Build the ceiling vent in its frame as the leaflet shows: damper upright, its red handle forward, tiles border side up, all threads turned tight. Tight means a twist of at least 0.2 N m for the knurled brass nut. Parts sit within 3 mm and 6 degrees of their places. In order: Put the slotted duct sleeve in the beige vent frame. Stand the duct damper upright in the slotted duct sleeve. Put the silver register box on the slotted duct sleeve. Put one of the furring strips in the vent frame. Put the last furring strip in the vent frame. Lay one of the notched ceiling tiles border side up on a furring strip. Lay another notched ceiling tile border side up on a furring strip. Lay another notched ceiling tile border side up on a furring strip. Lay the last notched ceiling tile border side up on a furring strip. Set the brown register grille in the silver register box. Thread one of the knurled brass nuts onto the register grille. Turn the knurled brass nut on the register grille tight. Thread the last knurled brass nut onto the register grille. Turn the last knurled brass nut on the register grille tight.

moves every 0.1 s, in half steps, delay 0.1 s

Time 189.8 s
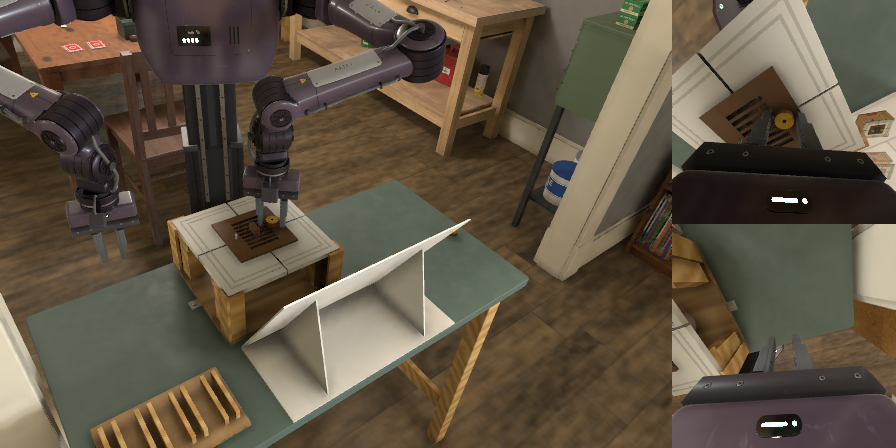C539 R408675428500600501409501458023e341582447 L480676463500600500600500499036e546583483

L501500503
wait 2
L501498503500508500487
L501498503500522500500
L501500503500558500500
L499500502500596500500e495480491
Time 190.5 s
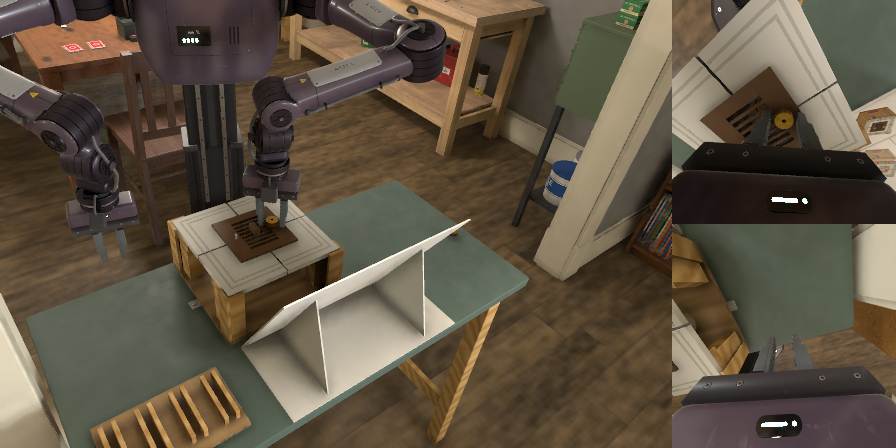C539 R408675428500600501409501458023e341583447 L480676463500600500599500485036e545582483

L499498502500612500500
L499498502500614500497e495476491
L501498503499616502500
Re504498497 L501498503499616502500e493474492
L501498503500614500500
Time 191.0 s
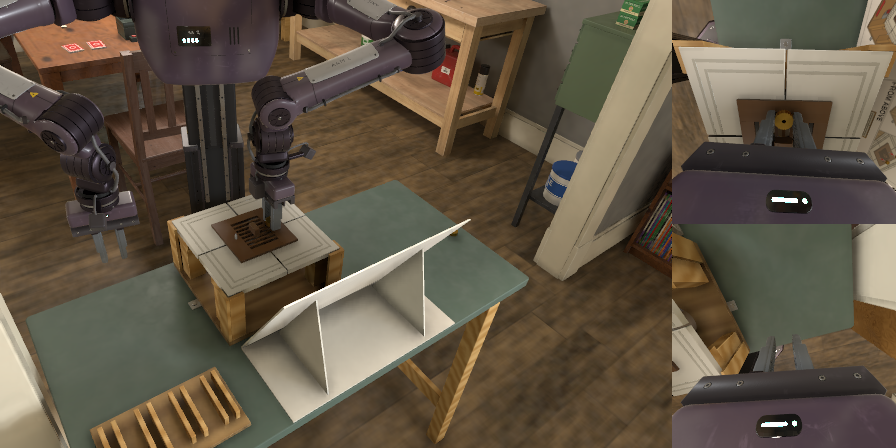C539 R408675428500600501409501458023e341582447 L480676463500600500533500406025e544575481

L501498503500614500500
L500498504500614500500e487478490
L500498504500616500500
L501498503500616500500e486472491
L501498503500614500500
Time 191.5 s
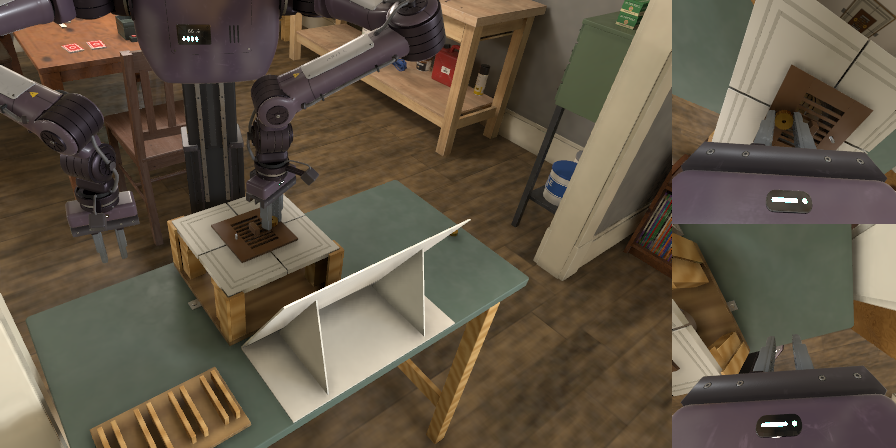C539 R408675428500600501409501458023e341582447 L480676463500600500431501428025e540568478

L501498503500614500500
L501498503499614502500e487470494
L501498503499616502500
L501498503500616500500e493490497
L501498503500614500500
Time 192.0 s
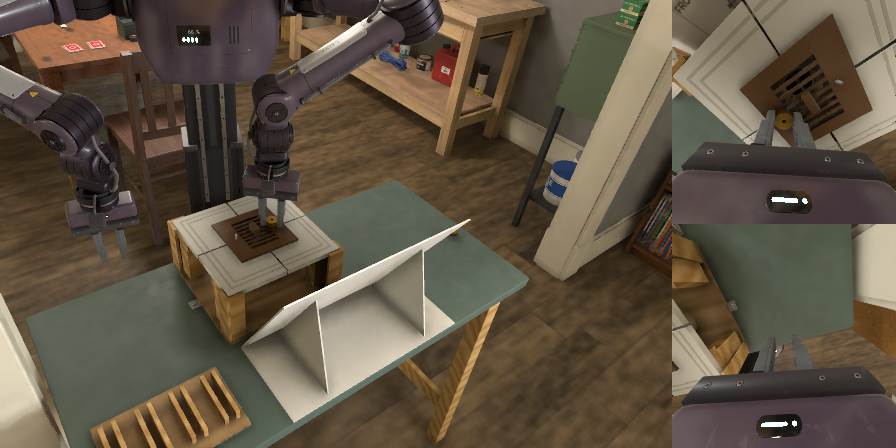C539 R408675428500600500409501458023e341582447 L480676463500600500402500519025e537562477

L501498503500614500500e504504502
L501498503500616500500
L501498503499614502500e499500502
L501498503499614502500e499500502
L501498503500616500500e500504500
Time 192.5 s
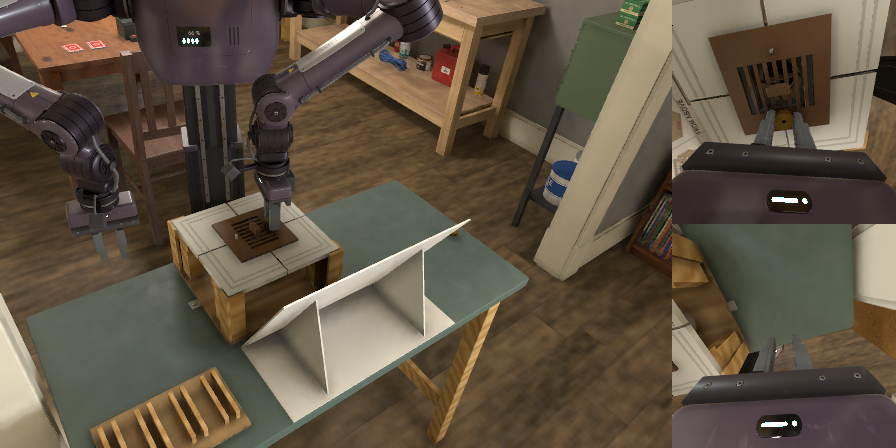C539 R408675428500600501409501458023e341583447 L480676463500600500473500596025e537562477

L501498503500616500500e503502499
L501498503500614500500
L501498503500614500500
L499498502500608500500
L499498502500566500500
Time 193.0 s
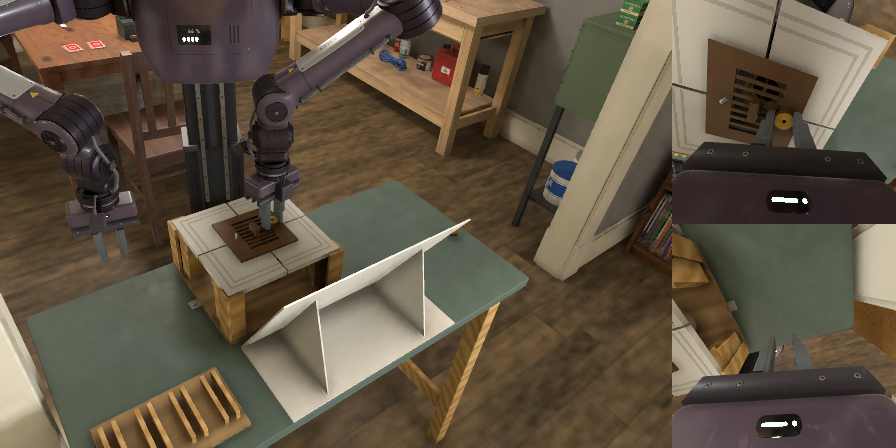C539 R408675428500600501409501458023e341582447 L480676463500600500580500560025e535558476

L501498503500522500500
hold
hold
L501498503500494500511
L501498503500482500500
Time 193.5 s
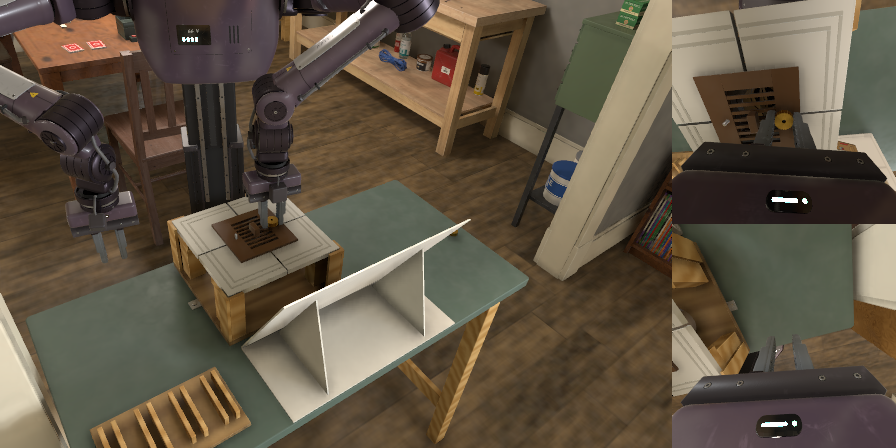C539 R408675428500600501409501458023e341582447 L480676463500600500590500543025e534557475

L501498503500442500500
L501498503500404500500
L501500503500388500500
L501500503500384500500e514526507
L501500503500384500500
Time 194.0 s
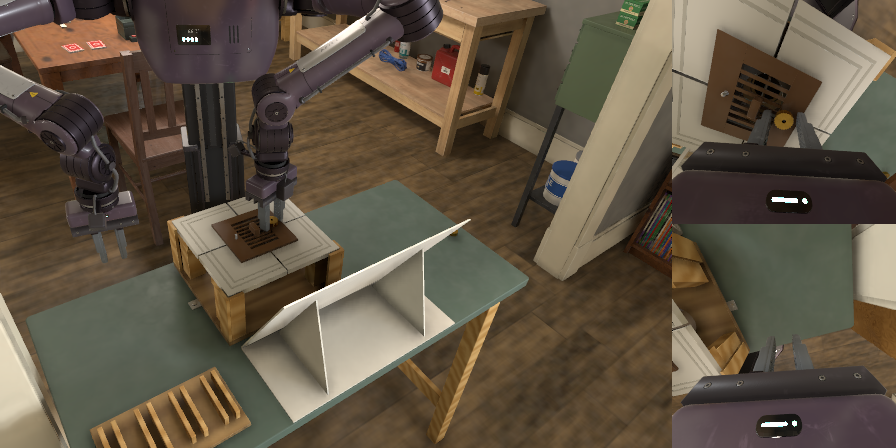C539 R408675428500600500409501458023e341582447 L480676463500600500546500589036e538563477

L501498503498386499500
L501498503498386499500
L501500503500384500500
L501500503500384500500e508522506
L501500503500384500500
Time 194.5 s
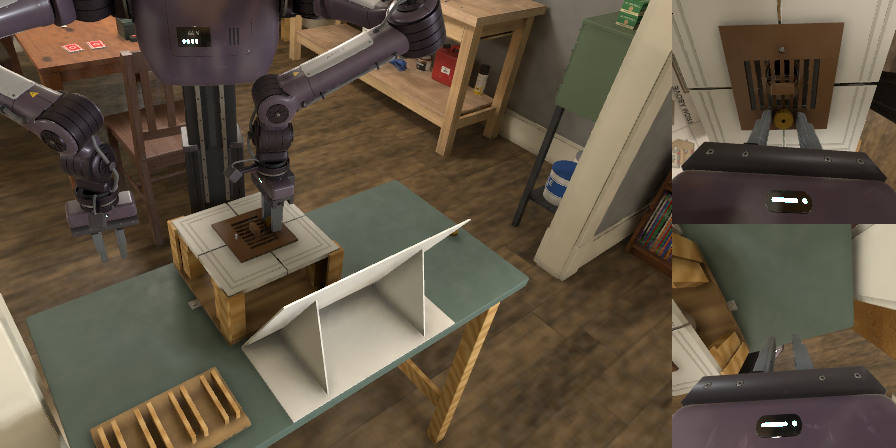C539 R408675428500600501409501458023e341582447 L480676463500600500432500573036e542571479

L501500503500386500500
L501500503500386500500
L499498502498384499500e505522504
L501498503498384499500
L500498504500384500500
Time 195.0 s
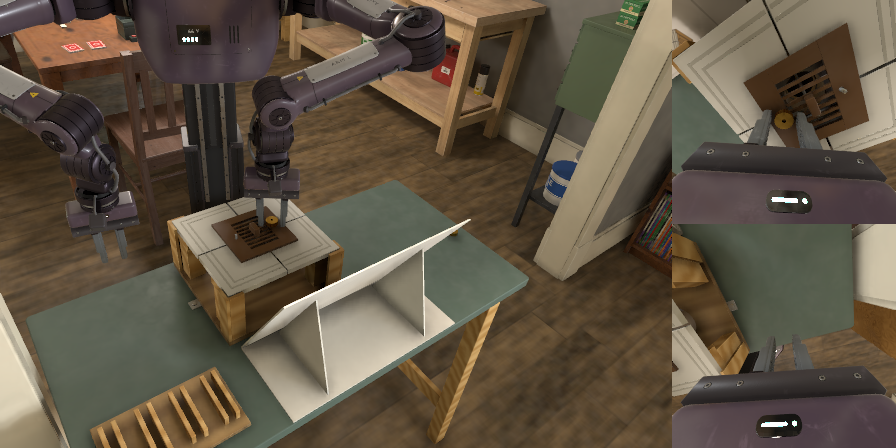C539 R408675428500600500409501458023e341582447 L480676463500600500401500483036e544577481

L499498502500386500500e500506500
L501500503500386500500e495492496
L501498503500384500500
L501498503500384500500e496498498
L501500503500384500500e499492497
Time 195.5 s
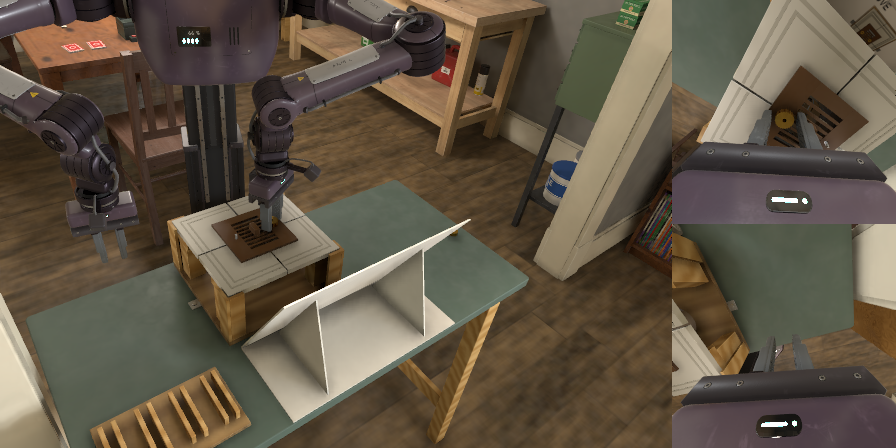C539 R408675428500600501409501458023e341582447 L480676463500600500472500404036e545580482

L499500502500384500500
L501500503500386500500e500502500
L501498503500386500500e498498499
L499498502500384500500
L501500503500384500500e507522508
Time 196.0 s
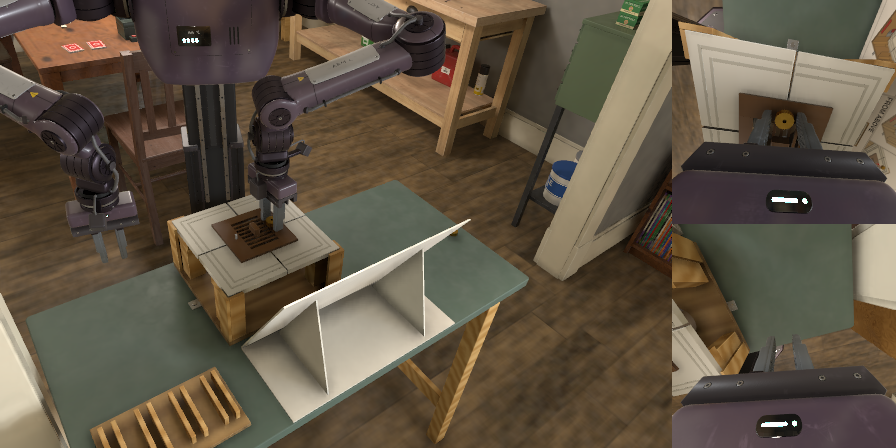C539 R408675428500600501409501458023e341582447 L480676463500600500573500432036e545579482

L501500503500394500500
L501498503500434500500
hold
hold
hold
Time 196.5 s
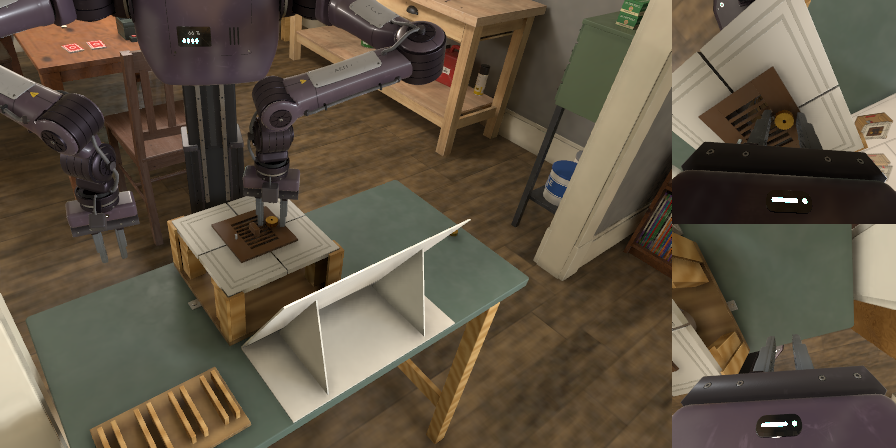C539 R408675428500600501409501458023e341582447 L480676463500600500600500499036e546583483

L501500503500508500487
L501500503500522500500e497492496
L501498503499560502500
L501498503499596502500
L501500503500612500500e492476489
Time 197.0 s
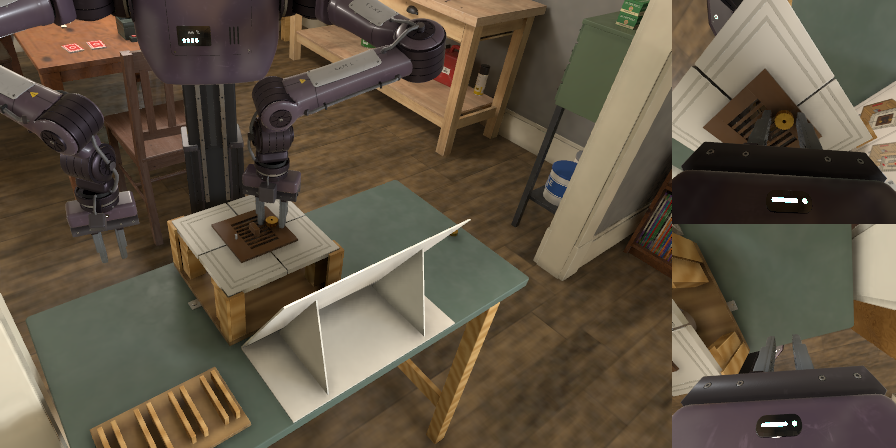C539 R408675428500600501409501458023e341582447 L480676463500600500597500476034e546582483

L499500502500616500500
L498500504500616500500
L498500504500616500496e492476489
L498500504500616500500
L498500504500616500500
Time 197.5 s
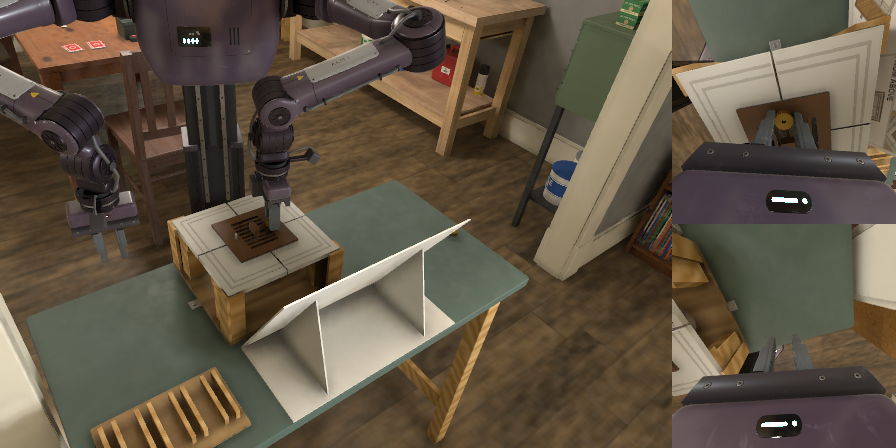C539 R408675428500600501409501458023e341583447 L480676463500600501512501401025e543574480

L498500504499616502500e487474490
L498500504499616502500
L498500504500614500500
L500500504500614500500
L500500504500616500500e484472492
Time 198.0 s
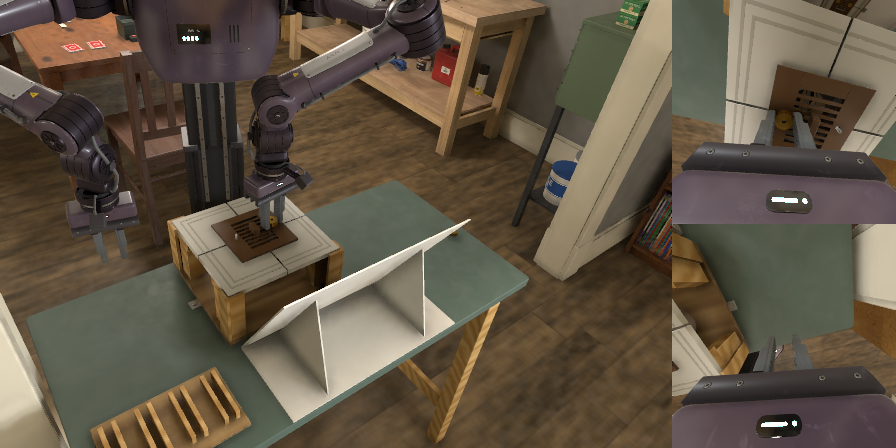C539 R408675428500600501409501458023e341582447 L480676463500600500423501436025e541569478

L501500503500616500500
L501498503500616500500
L501498503500608500500
L501498503500566500500
L501498503499522502500
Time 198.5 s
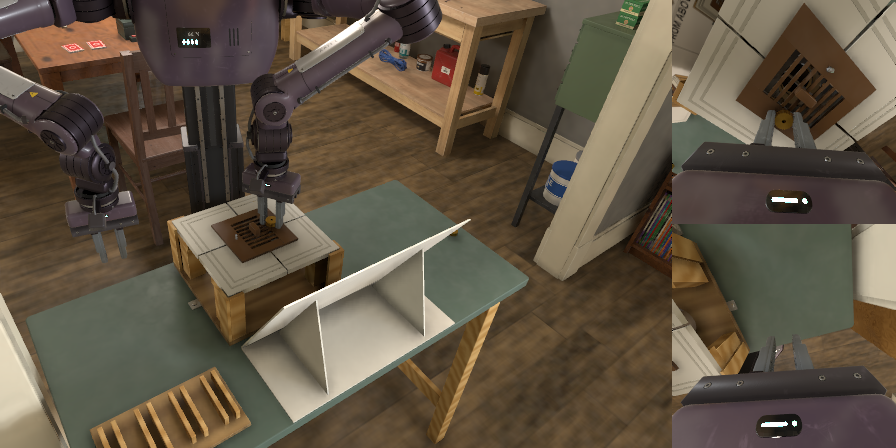C539 R408675428500600501409501458023e341583447 L480676463501600500410501544025e536561476

hold
hold
L501498503500520500490
L500498504500538500500e495500497
L498498504500544500500e506512501
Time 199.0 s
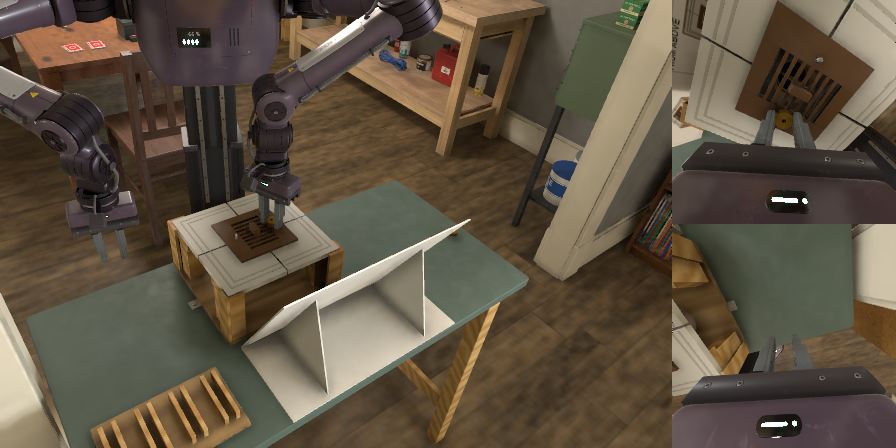C539 R408675428500600501409501458023e341583447 L480676463500600500418500557025e536561476

L498498504500546500500
L500498504502546501500e500502500
L498498504502546501500
L498498504500546500500
L498498504500544500500e498502499
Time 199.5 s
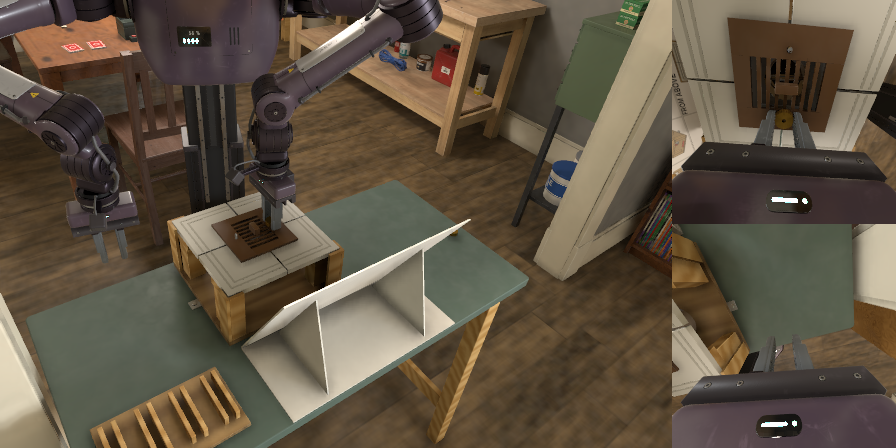C539 R408675428500600501409501458023e341582447 L480676463501600500449500586025e536561476

L501498503500484500500e502504501
hold
L502498501
hold
hold
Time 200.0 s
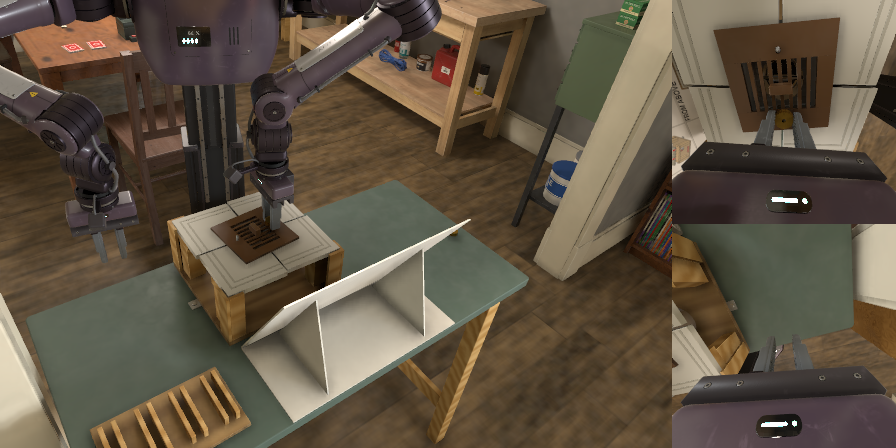C539 R408675428500600500409501458023e341582447 L479676464501600500447500585025e536561476

L503498499500502500500
L504498497500506500500
L504498497498508499500
L503498499498508499500
L502498501500506500500
hold
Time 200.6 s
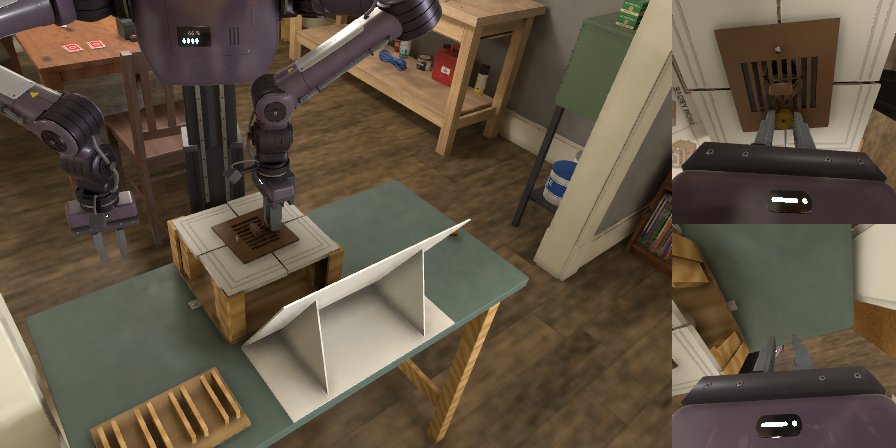C539 R408675428500600501409501458023e341582447 L480676463501600500452500588025e536561476

L501498503
hold
L501498503500500500516
hold
hold
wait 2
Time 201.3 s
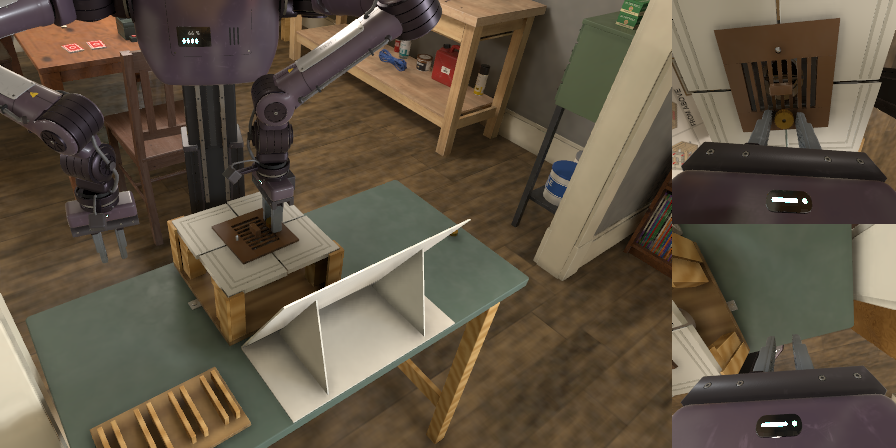C539 R408675428500600501409501458023e341582447 L480676462501600500453500588041e536561476

hold
L501498503
L501484503
L503470504
L510464507497490501500
L522468510498474499500
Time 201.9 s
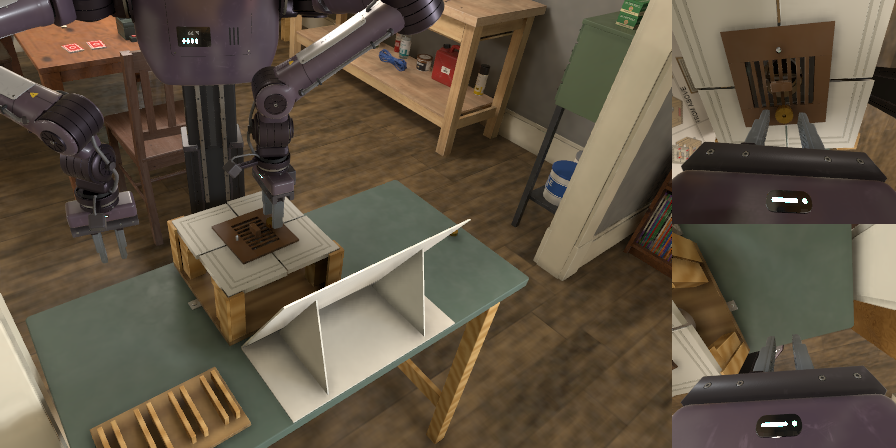C539 R408675428500600501409501458023e341582447 L481671463500600499450501587041e538557479

L539484516500452500500
L556502522500434500500
L571510529500420500500e571536560
L574510530500410500500e576538573
L575510533500408500500e568544581
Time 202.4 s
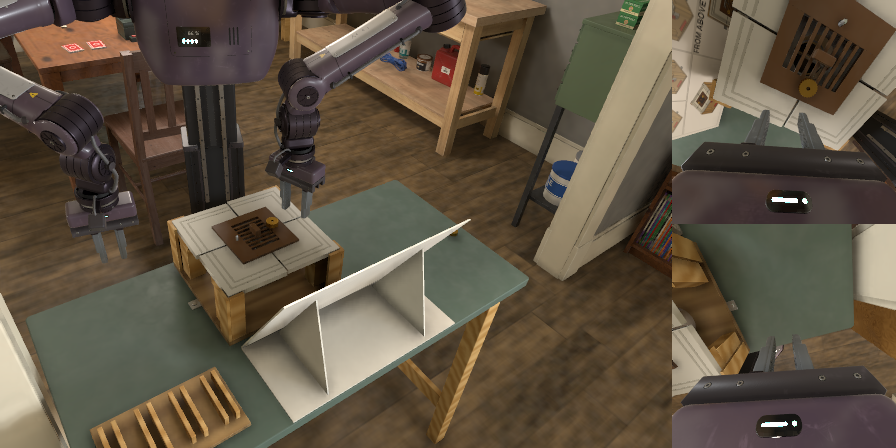C539 R408675428500600501409501458023e341583447 L496670469500600500407500538041e554563493

L576510531498408499500e562540589
L576514531498408499500e547526584
L574518530500408500500
L571522529500408500500e531528581
L571524529501410498500e524534582
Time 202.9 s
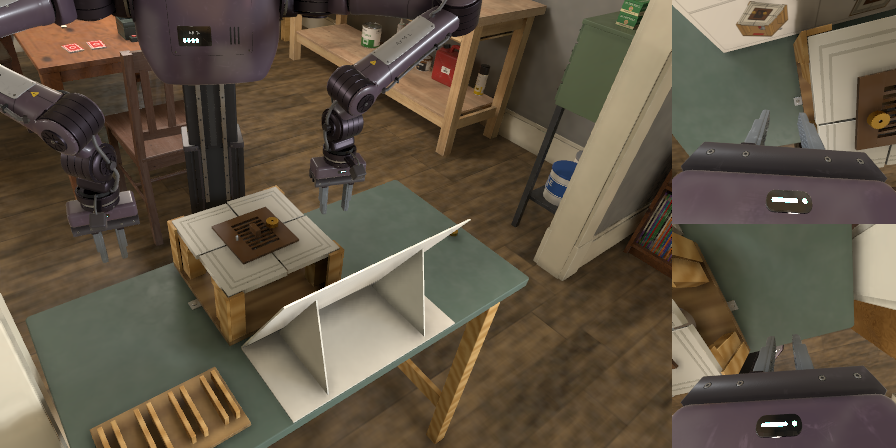C539 R408675428500600500409501458023e341582447 L517675477500600500413500451041e567571519

L572524529501410498500e516526578
L572524529498408499500e511512576
L571524529498408499500
L571524529500408500500
L569524528500408500500
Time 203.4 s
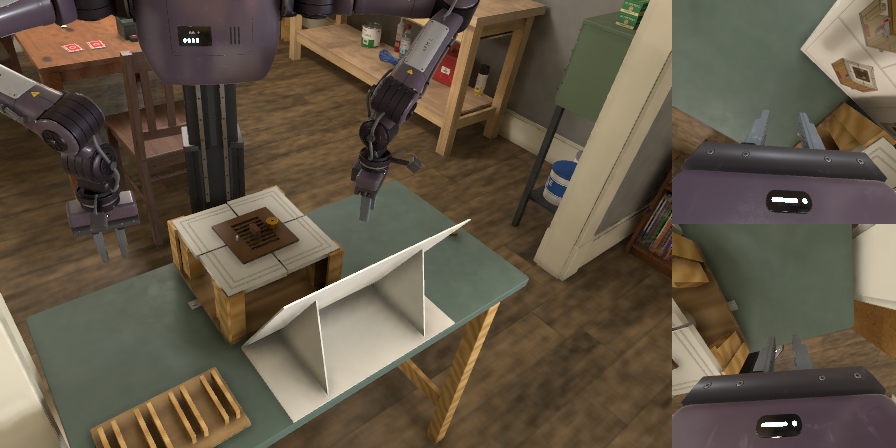C539 R408674428500600500409501458023e341582447 L537682485500600500484500401041e570576540

L569524528500408500500
L571524529501410498500
L571524529501410498500
L569524528498408499500
L571524529498408499500
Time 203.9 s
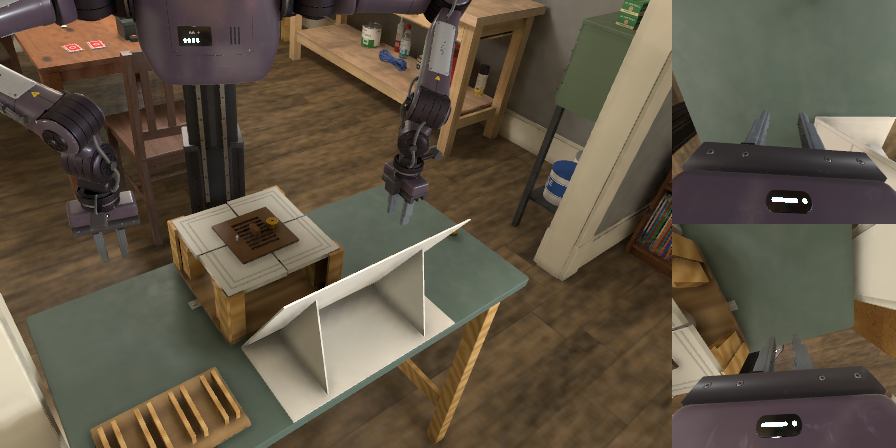C539 R408675428500600501409500458023e341582447 L557689493500600501566500425041e568576552

L571524529500408500500
L569524528500408500500
L569524528500408500500
L571524529501408498500
L569524528501410498500
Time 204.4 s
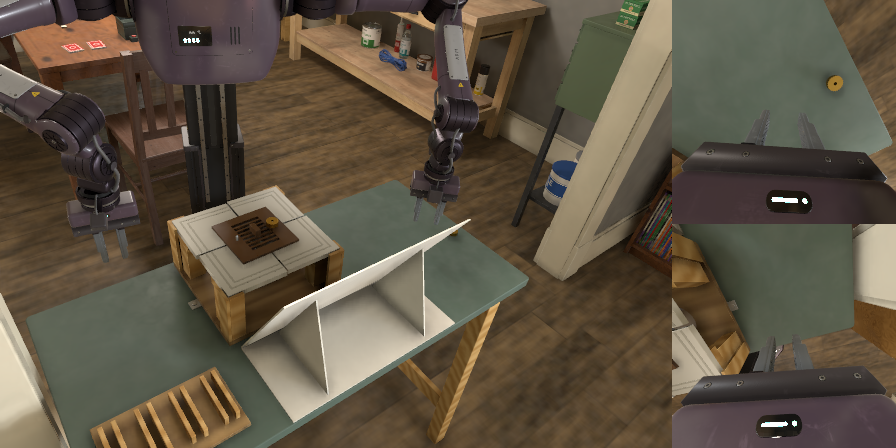C539 R408675428500600500409500458023e341582447 L575696500499600501600501497041e568577555

L565522526498414499500
L557518524498424499500
L550516521500434500500
L539512516501446498500
L530508512501458498500
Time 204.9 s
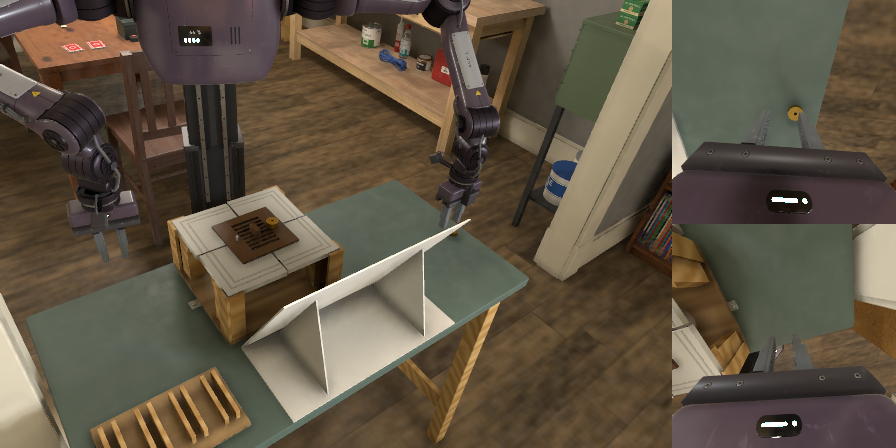C539 R408674428500600500409500458023e341582447 L592702507499600500576501565041e568578553

L520504509500472500500
L510502507500484500500
hold
hold
hold
L499498502
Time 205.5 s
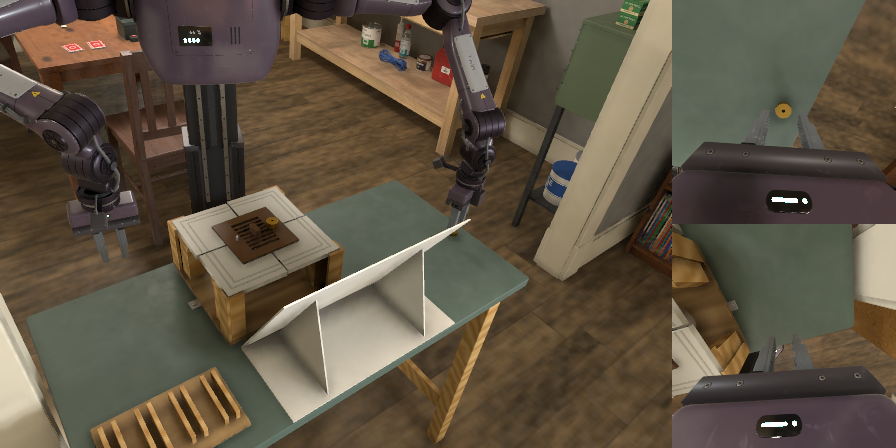C539 R408675428500600500409500458023e341582447 L596704508499600500563500578041e568578551

L499500502
L497508501
L496518500499500497500
L496526500
L496528503
L497522501
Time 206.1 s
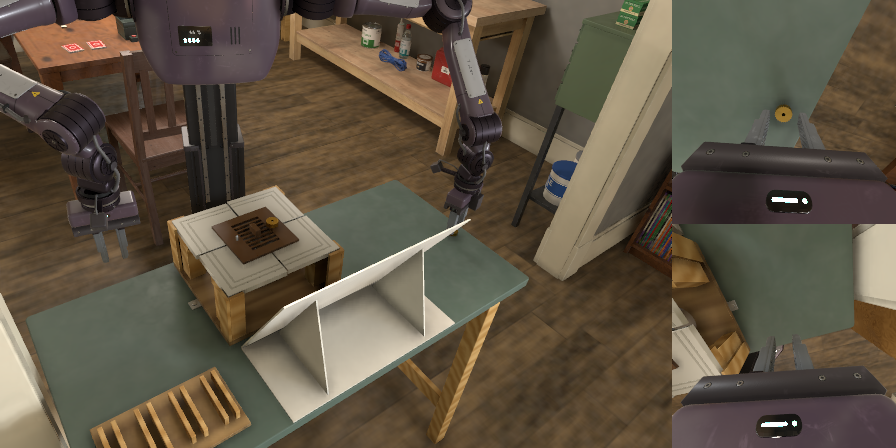C539 R408675428500600500409500458023e341582447 L596708508500600500563500578041e569580548

L499514502
L497506501
hold
hold
hold
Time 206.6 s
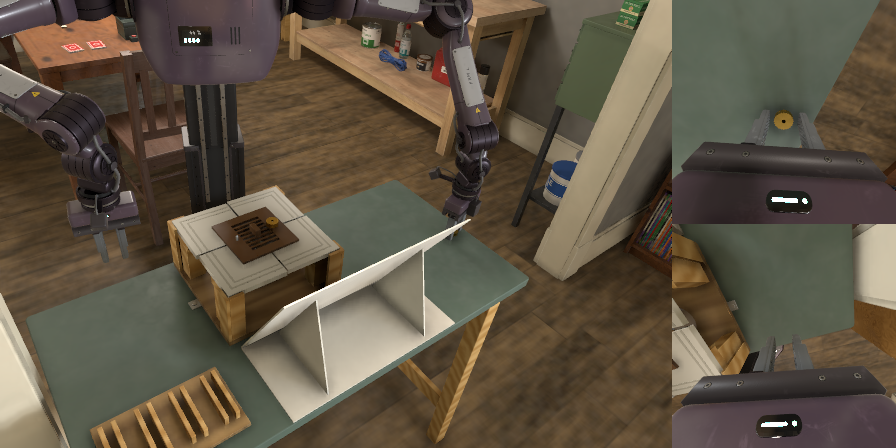C539 R408675428500600500409500458023e341582447 L596712508500600500563500578041e569582546

hold
hold
hold
L496496500
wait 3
L499498502500500500475
hold
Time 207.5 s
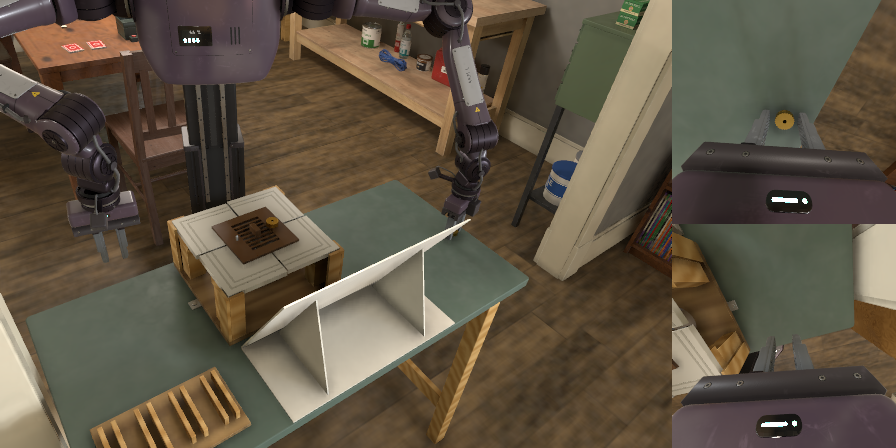C539 R408675428500600500409500458023e341582447 L596711508500600500563500578041e569582546

hold
hold
hold
hold
L497490501
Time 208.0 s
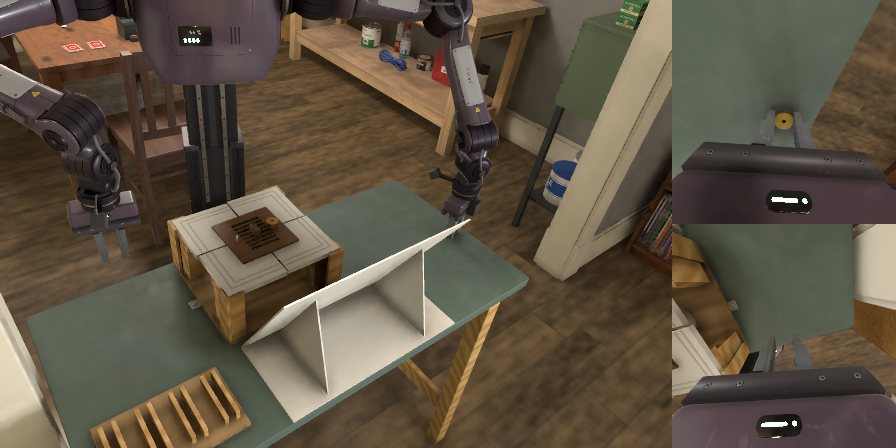C539 R408675428500600500409500458023e341582447 L596712508500600500563500578025e569582546

L497474501
L488460497
L470452488500506500500
L444450478500512500500
L418452464500516500500
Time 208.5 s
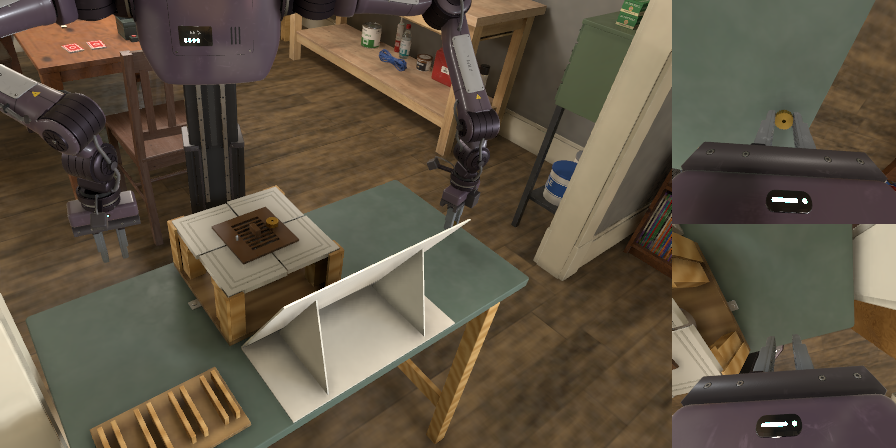C539 R408674428500600500409500458023e341582447 L591703506500600500565500576025e568578551

L401454456500520500500
L395452455500522500500
L393452454500524500500
L393454454500524500500
L393454454501522503500
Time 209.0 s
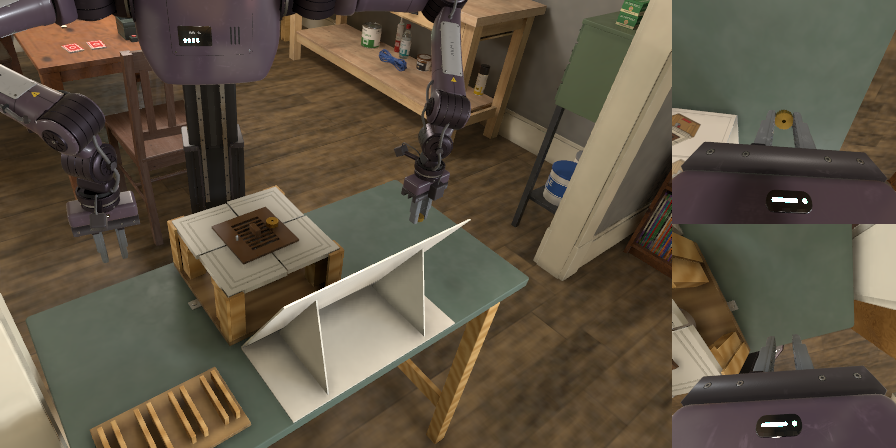C539 R408675428500600501409500458023e341582447 L564690493501600500579500561025e568576555

L393452454501522503500e509504447
L391454454500522500500e510500432
L391458454500522500500e503502413
L391462454500524500500e498500400
L390466453500524500500
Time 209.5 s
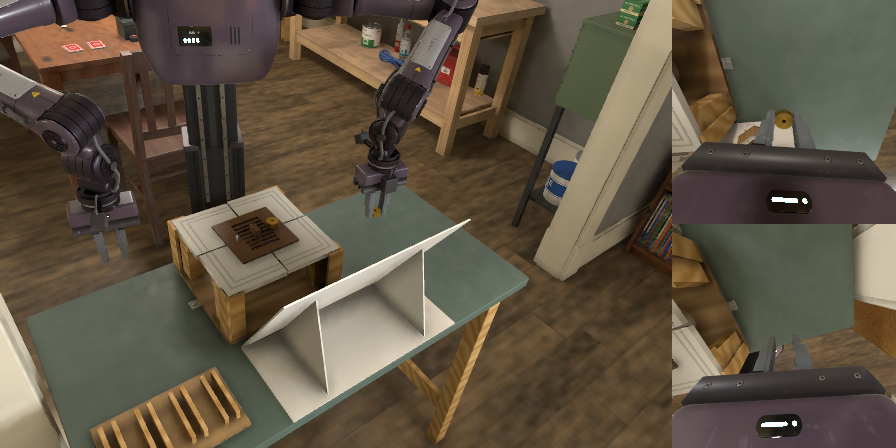C539 R408675428500600501409500458023e341582447 L531677478500600500592500540025e570577534

L390470453500522500500
L388476452502522501500
L385480453501522503500
L385480453499522502500e440498379
L388482452500522500500e428478380
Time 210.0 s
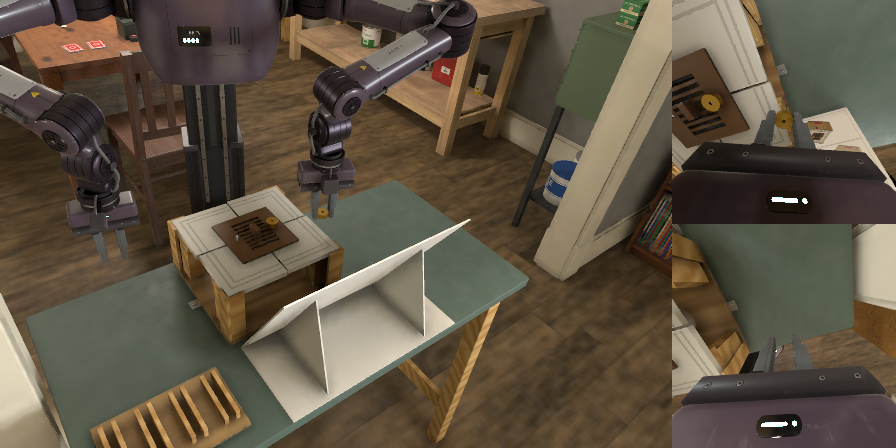C539 R408675428500600500409500458023e341582447 L501670464500600500598500520025e560578500

L388482452498524499500e416474388
L391482454497522501500e412484406
L398484459499520502500e412476424
L413486464499518502500e420476440
L429488471500516500500e434488456
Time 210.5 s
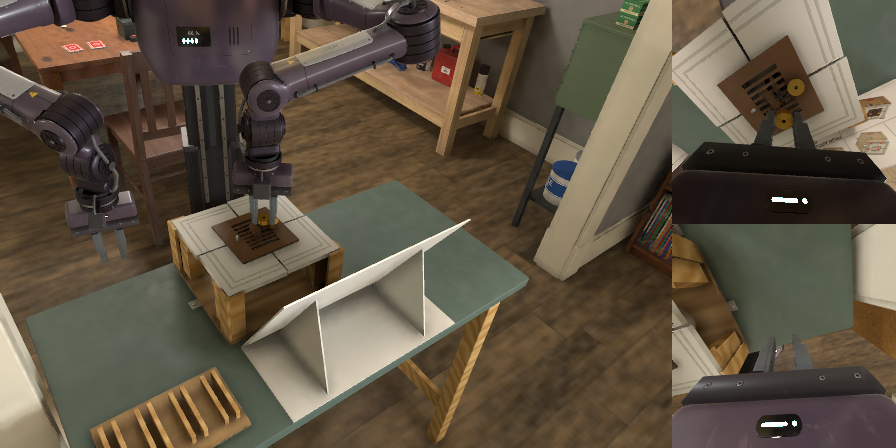C539 R408675428500600501409501458023e341582447 L472666451500600500600500500025e536571475

L447492477500512500500e450496470
L463498485499508502500
L479506492
L490516498
L499524502
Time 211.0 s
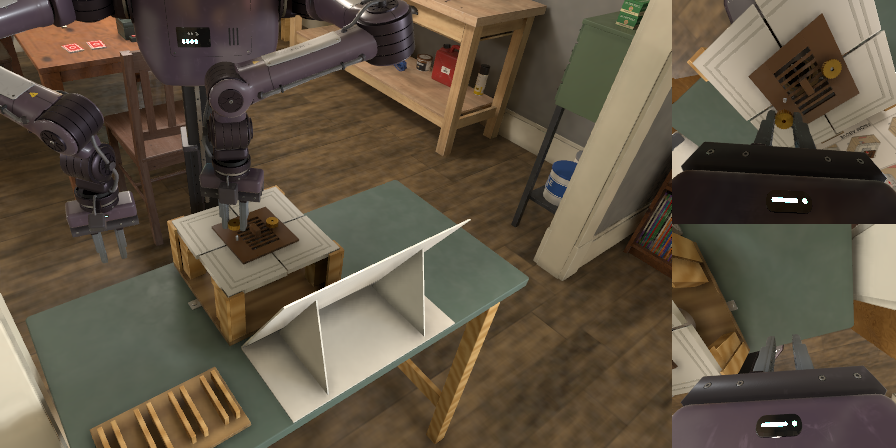C539 R408675428500600501409501458023e341583447 L462667446500600500600500493025e527572470

L501520503
L501514503
hold
hold
hold
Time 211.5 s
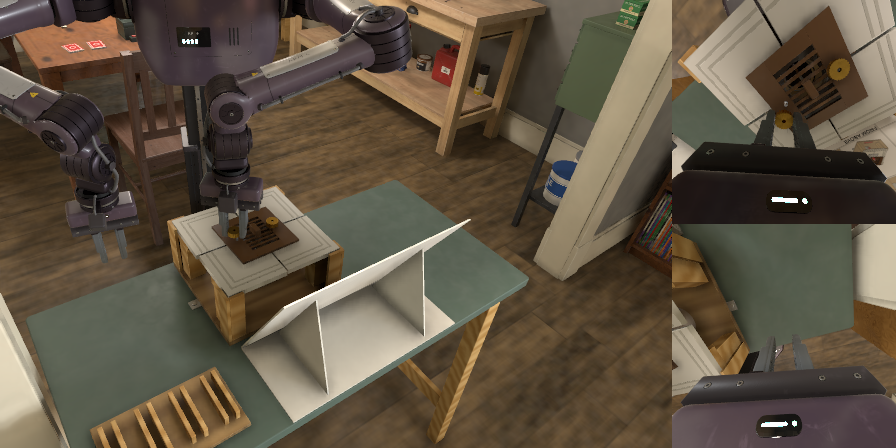C539 R408675428500600501409501458023e341583447 L462671446500600500600500493025e527574470

hold
L503498504
L505498504
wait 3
L502504510
L501510516
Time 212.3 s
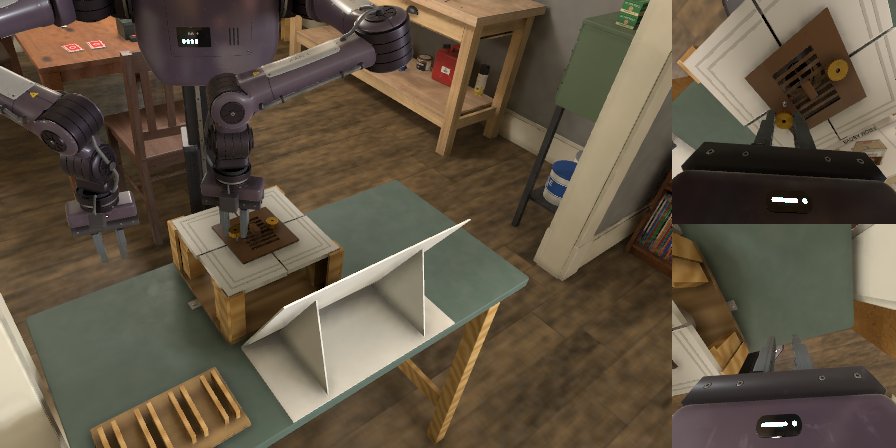C539 R408675428500600501409501458023e341583447 L463671446500600500600500493025e527574470

L503510517
L504508515501500498500
hold
hold
hold
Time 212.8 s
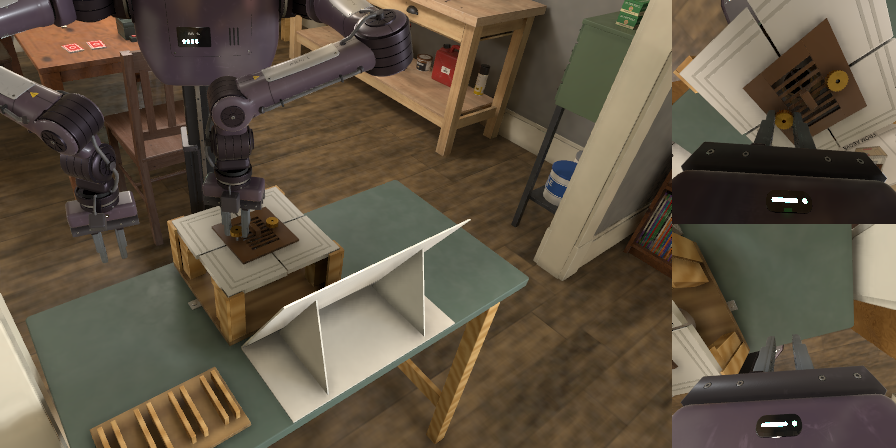C539 R408675428500600501409501458023e341583447 L463673449500600500600500493025e527575470

L501500503
hold
L503504504
L503506504
L501508503
L501510503
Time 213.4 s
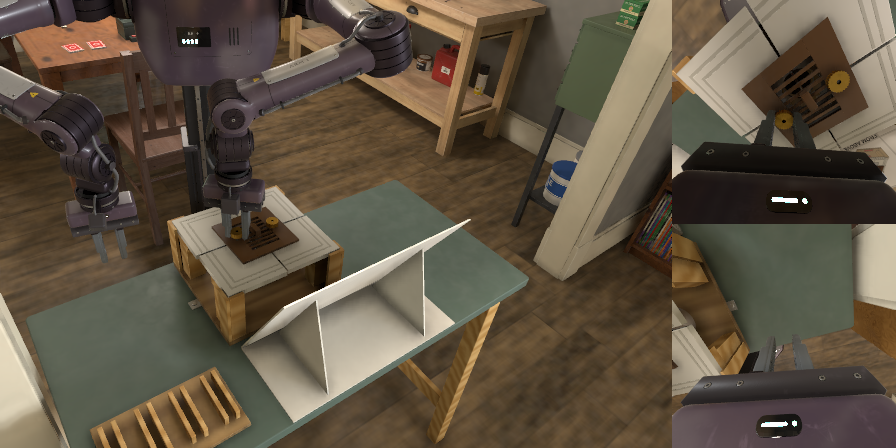C539 R408675428500600501409501458023e341583447 L463674449500600500600500493025e527576470

hold
L501502503
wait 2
L501500503499550502500e495482497
L501502503499600502500
L501502503500616500500
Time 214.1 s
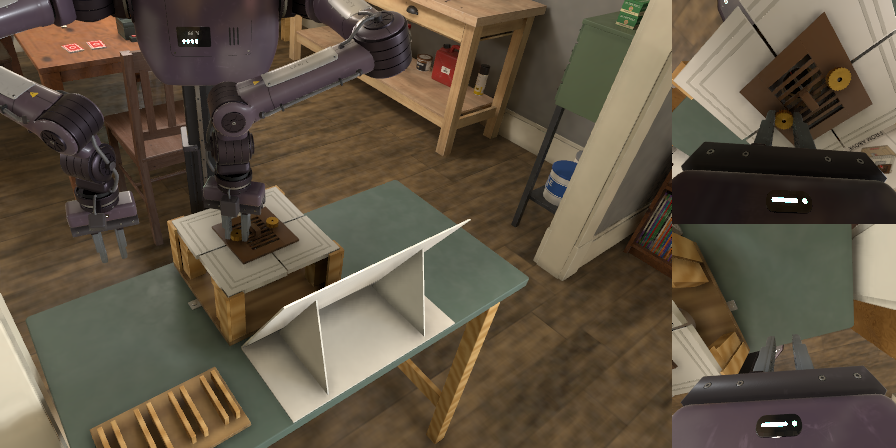C539 R408675428500600501409501458023e341582447 L463675449500600500597500478025e526575470

L503500504500616500500e483466494
L501500503500616500500
L501502503500616500500
L501500503499616502500e479468497
L501500503499616502500
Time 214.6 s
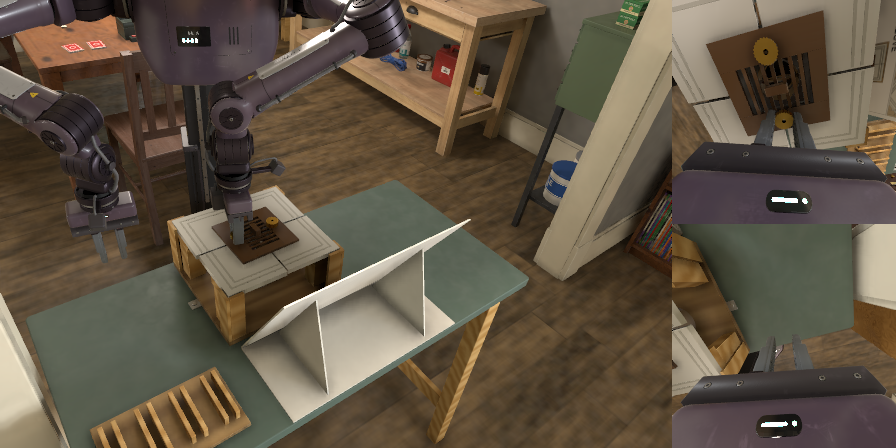C539 R408675428500600501409501458023e341582447 L463675449500600500523500403025e522566468

L501500503500616500500
L500500504500616500500e475468497
L500500504500616500500
L500500504500616500500e465464499
L501500503500616500500
